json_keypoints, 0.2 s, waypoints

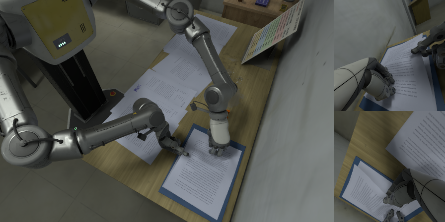R 739 -82 49, 97 8 -24, -24 -2 -97, 0, tips 17 42 136, 18 57 136, 7 48 72, -11 46 64. L 816 14 22, 4 -4 -100, -71 70 -5, 8, tips 17 -38 134, 26 -63 135, 7 -63 135, -11 -43 71. Base. Camera 829 -322 761, -30 43 -85, 82 57 0
{"right": {"points": [622.7, -91.3, 78.2, 741.2, -81.9, 58.9, 736.4, -82.3, 39.5], "thumb": [17.0, 42.1, 135.8], "index": [18.1, 56.8, 135.8], "middle": [7.1, 47.6, 72.0], "ring": [-10.7, 45.5, 63.6]}, "left": {"points": [811.4, 18.3, 141.8, 805.8, 23.9, 21.2, 826.0, 3.9, 22.7], "thumb": [16.5, -38.4, 134.2], "index": [25.7, -62.6, 135.1], "middle": [6.8, -63.4, 135.1], "ring": [-10.6, -43.3, 71.5]}, "base": [0.0, 0.0, 0.000]}

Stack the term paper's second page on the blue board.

{"right": {"points": [622.9, -91.1, 78.2, 741.7, -81.9, 60.3, 736.1, -82.4, 37.8], "thumb": [16.0, 36.2, 134.1], "index": [16.6, 65.0, 135.3], "middle": [7.1, 47.4, 78.5], "ring": [-10.7, 44.4, 69.7]}, "left": {"points": [811.3, 18.6, 139.1, 805.5, 24.4, 18.5, 826.0, 4.0, 20.1], "thumb": [16.4, -38.4, 134.4], "index": [26.1, -62.8, 135.2], "middle": [6.8, -62.8, 134.5], "ring": [-10.6, -43.3, 71.6]}, "base": [0.1, 0.1, 0.000]}
